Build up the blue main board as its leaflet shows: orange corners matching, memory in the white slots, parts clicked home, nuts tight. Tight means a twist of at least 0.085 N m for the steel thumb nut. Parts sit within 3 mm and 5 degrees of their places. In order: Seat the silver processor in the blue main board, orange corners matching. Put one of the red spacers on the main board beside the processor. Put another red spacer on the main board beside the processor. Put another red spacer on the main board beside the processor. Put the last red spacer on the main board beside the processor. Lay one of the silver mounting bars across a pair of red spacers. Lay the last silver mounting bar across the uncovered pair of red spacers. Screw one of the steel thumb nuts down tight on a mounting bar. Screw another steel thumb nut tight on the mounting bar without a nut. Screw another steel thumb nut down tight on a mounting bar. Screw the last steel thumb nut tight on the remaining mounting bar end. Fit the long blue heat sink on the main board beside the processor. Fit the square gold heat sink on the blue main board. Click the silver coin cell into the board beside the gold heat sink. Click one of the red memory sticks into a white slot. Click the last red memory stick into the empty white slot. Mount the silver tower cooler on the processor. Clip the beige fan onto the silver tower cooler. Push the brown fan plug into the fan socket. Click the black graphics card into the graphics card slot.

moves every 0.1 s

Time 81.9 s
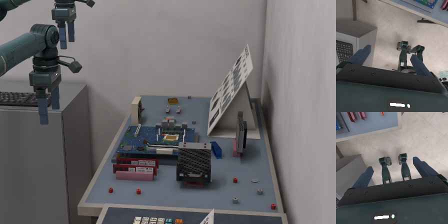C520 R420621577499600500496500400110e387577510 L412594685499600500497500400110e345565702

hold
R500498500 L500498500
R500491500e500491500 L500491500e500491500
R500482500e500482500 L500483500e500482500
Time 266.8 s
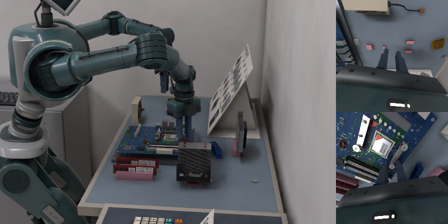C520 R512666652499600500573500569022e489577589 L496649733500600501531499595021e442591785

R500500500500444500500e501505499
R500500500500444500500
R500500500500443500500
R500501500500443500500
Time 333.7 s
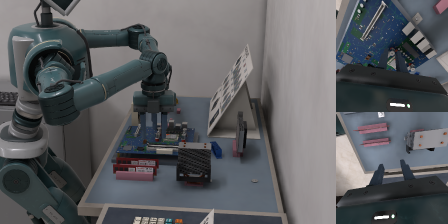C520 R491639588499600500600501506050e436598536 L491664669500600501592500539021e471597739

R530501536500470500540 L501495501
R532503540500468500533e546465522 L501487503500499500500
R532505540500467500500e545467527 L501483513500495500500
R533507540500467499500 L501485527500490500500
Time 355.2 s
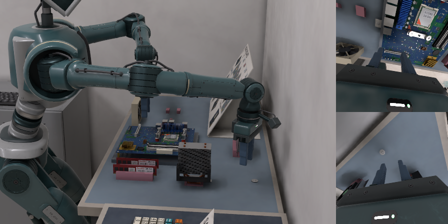C520 R558663592498600500455500411034e485593574 L480655684500600501490501401049e466588754

R525525514500487499500 L517493551e478495542
R514519509500492499500 L517493551
R506510503 L517493551
L517494551
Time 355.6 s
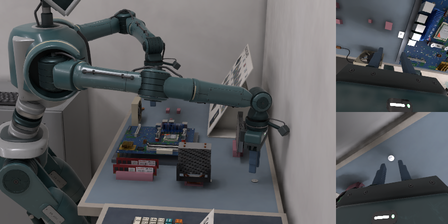C520 R564669595499600501464500407034e491600587 L487652706501600500490500401049e456587771

L517493551501499500500
R500500500 L516493550
L516494548501500500500e478499521
L514496544e482497515
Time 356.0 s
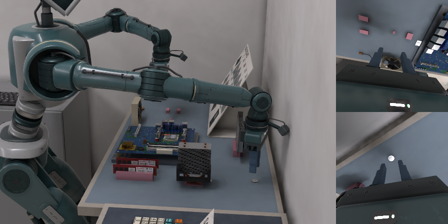C520 R564669595499600500464500407034e491600586 L494649726500600501490501401049e445588782

L510500531
L506504519
L503504508
L501502502
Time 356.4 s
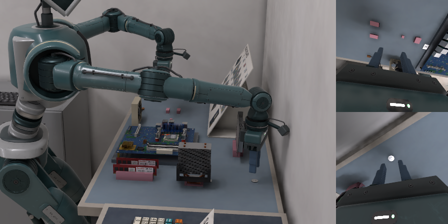C520 R564669595499600500464500407034e491600586 L496650734500600501490501401049e442588785

hold
hold
hold
R502507500
R503514500
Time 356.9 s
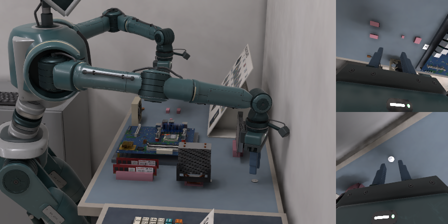C520 R564671595499600500464500407034e491601587 L496650733500600501490501401049e442588785

R502519500
R501519500
R501516500
R500511500
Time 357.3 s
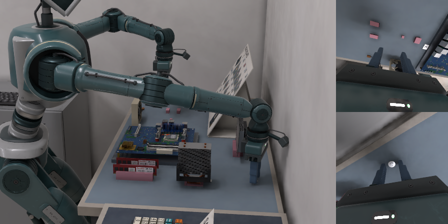C520 R564678595499600501464500407034e492606591 L496650733500600501490501401049e442588785

R500505500
hold
hold
R500500500
R500500500499500500466
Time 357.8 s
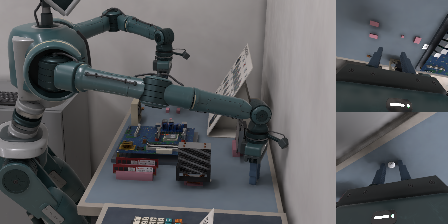C520 R564679595499600500464500407034e492607592 L496650733500600501490501401049e442588785

hold
hold
hold
hold
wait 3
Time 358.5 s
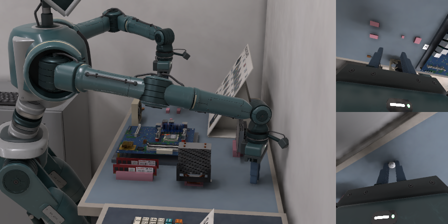C520 R564679595499600500464499407019e492607592 L496650733500600501490501401049e442588785

R500491500
R499481501
R494472506
R486471513
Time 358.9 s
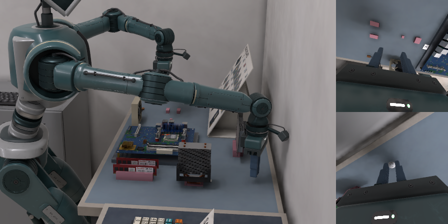C520 R564672596499600499464499407019e491602587 L496650733500600501490501401049e442588785

R475476524
R466483533
R461488538e488481478
R459491537e489484483
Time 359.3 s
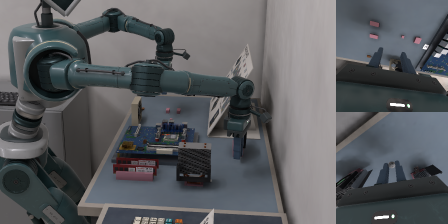C520 R551664608500600499464499407019e486592575 L496650733500600501490501401049e442588785

R455493536e490485486
R454494533e491488488
R453496530
R450497528
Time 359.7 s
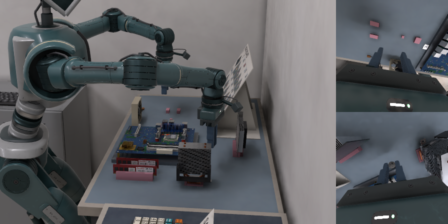C520 R531661622500600499464499407019e482587569 L496650733500600501490501401049e442588785

R449500525
R448501522
R446503519
R445504516
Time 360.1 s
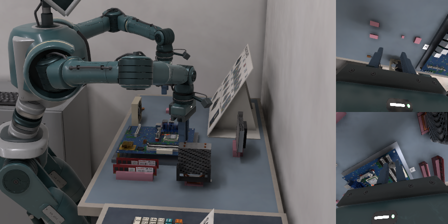C520 R509661632500600499464499407019e479586566 L496650733500600501490501401049e442588785

R446506512e497498497
R446507510e498498497
R448508508e500501499
R453510506e502503500
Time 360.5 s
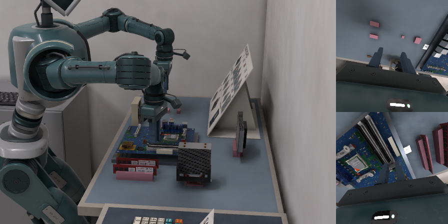C520 R486664636500600500464499407019e478586565 L496650733500600501490501401049e442588785

R468511504e504504504
R483512502
R494508500
R498503500
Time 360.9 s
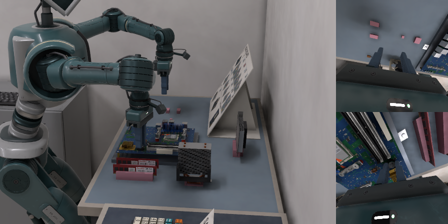C520 R476668637499600499464499407019e479587566 L496650733500600501490501401049e442588785

hold
hold
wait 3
R500502500
R500504499
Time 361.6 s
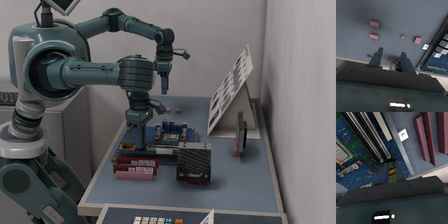C520 R476668637499600500464499407019e480588566 L496650733500600501490501401049e442588785

R500505499
R500504500
hold
hold
hold
